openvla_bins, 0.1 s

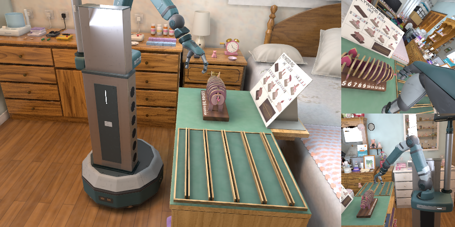R 124 -224 1362, -3 89 46, 83 28 -48, 83, tips 15 -2 124, 21 96 126, 4 95 125. Base. Camera 706, 3 -87 -49

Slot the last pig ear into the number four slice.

128 128 128 128 128 128 220 128 128 128 128 128 128 128 128 128 128 128 128
